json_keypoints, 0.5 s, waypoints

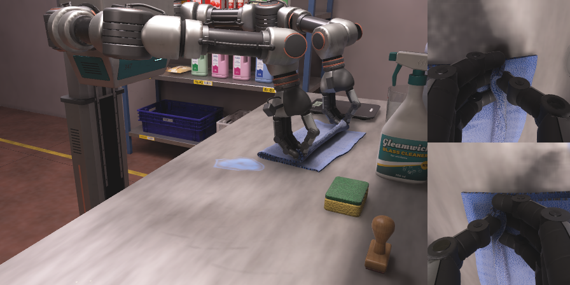R 725 -205 937, 29 -5 -96, -94 16 -29, 2, tips 0 -7 143, 23 3 143, 0 13 147, -23 5 144. L 765 82 937, 29 -5 -95, 94 -15 30, 2, tips 0 6 143, 23 -3 144, 0 -13 147, -23 -6 145. Camera 968 -1075 1282, -45 82 -35, 88 48 0
{"right": {"points": [690.6, -199.2, 1051.2, 735.6, -206.5, 939.7, 715.2, -203.0, 933.3], "thumb": [0.0, -6.7, 143.1], "index": [23.0, 2.9, 143.4], "middle": [0.0, 12.7, 147.4], "ring": [-23.0, 5.0, 144.5]}, "left": {"points": [730.2, 87.3, 1051.6, 775.7, 80.1, 940.2, 755.2, 83.5, 933.8], "thumb": [0.0, 6.3, 142.6], "index": [23.0, -3.4, 143.6], "middle": [0.0, -13.1, 146.9], "ring": [-23.0, -6.0, 145.1]}}

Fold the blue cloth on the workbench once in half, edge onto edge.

{"right": {"points": [690.3, -199.8, 1051.3, 748.5, -209.3, 944.0, 702.2, -201.4, 929.4], "thumb": [0.0, -25.5, 145.1], "index": [23.0, 22.0, 146.3], "middle": [0.0, 23.6, 146.6], "ring": [-23.0, 23.2, 146.7]}, "left": {"points": [730.1, 87.5, 1051.7, 788.4, 78.4, 944.5, 742.6, 85.7, 929.9], "thumb": [0.0, 25.3, 144.7], "index": [23.0, -22.0, 146.1], "middle": [0.0, -23.3, 146.3], "ring": [-23.0, -23.1, 146.3]}}
